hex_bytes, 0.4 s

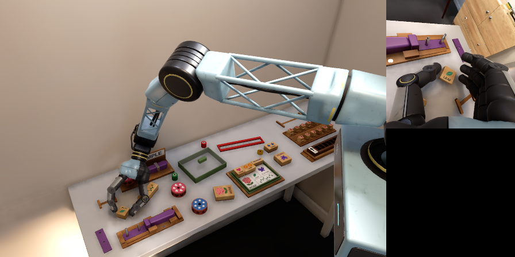R -253 867 708, -26 62 -74, -90 -43 -4, 44, tips 0 -34 176, 30 33 178, 0 33 178, -30 32 178. Base. Camera 915, 0 59 81, 100 0 0

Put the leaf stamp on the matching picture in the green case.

7997C386D7F17DA81AB708007EB8028008008008007F3800800800800800800800
